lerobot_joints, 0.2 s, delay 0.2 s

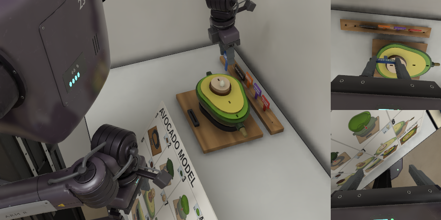R joints -31 8 -27 133 -55 -102 81, 214 -57 198, 8 0 -100, 0 -100 0, 110. L joints 0 108 -51 111 -31 -5 139, 292 523 188, 13 9 -99, 59 -81 0, 43. Torso joints 856. Base. Camera 448 -453 955, -25 66 -71, 95 31 -5
{"right_j1.pos": -31.3, "right_j2.pos": 7.7, "right_j3.pos": -27.2, "right_j4.pos": 132.8, "right_j5.pos": -55.2, "right_j6.pos": -102.2, "right_j7.pos": 81.1, "right_grip.pos": 100, "left_j1.pos": 0.2, "left_j2.pos": 108.4, "left_j3.pos": -50.8, "left_j4.pos": 111.0, "left_j5.pos": -31.1, "left_j6.pos": -5.1, "left_j7.pos": 138.8, "left_grip.pos": 39, "t1.pos": 856.1, "forward.pos": 0.0, "left.pos": 0.0, "turn_left.pos": 0.0}

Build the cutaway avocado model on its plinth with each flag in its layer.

{"right_j1.pos": -31.3, "right_j2.pos": 7.6, "right_j3.pos": -27.2, "right_j4.pos": 132.8, "right_j5.pos": -55.1, "right_j6.pos": -102.2, "right_j7.pos": 81.0, "right_grip.pos": 100, "left_j1.pos": -1.2, "left_j2.pos": 110.7, "left_j3.pos": -62.0, "left_j4.pos": 110.9, "left_j5.pos": -18.6, "left_j6.pos": -4.7, "left_j7.pos": 135.8, "left_grip.pos": 30, "t1.pos": 856.2, "forward.pos": 0.1, "left.pos": 0.1, "turn_left.pos": 0.0}
